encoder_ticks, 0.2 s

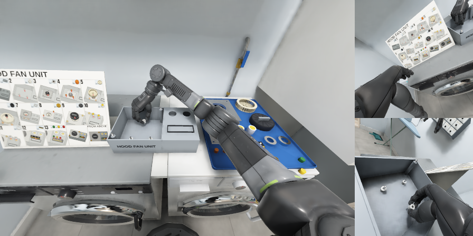R joints 84 13 -54 56 94 -92 -63, 582 -37 49, 0 0 -100, -22 98 0, 7, tips 15 36 125, 24 58 126, 6 58 125, -10 42 58, -22 41 52. L joints 123 100 -74 124 97 -92 20, 332 422 204, 0 0 -100, -100 9 0, 96, tips 15 12 123, 21 -106 124, 4 -106 125, -13 -107 122, -28 -104 102. Torso joints 203. Base. Head -20 35. Camera 143 -28 445, 69 -28 -67, -34 -94 5
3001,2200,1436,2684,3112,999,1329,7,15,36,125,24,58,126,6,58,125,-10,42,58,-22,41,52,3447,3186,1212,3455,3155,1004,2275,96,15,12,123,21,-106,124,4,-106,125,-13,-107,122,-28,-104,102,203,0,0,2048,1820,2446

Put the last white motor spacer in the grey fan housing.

3001,2200,1436,2683,3112,1000,1329,0,17,44,123,23,52,124,6,56,124,-11,43,58,-21,41,52,3447,3186,1212,3455,3155,1004,2275,96,15,12,123,21,-106,124,4,-106,125,-13,-107,122,-28,-104,102,203,0,0,2048,1820,2446
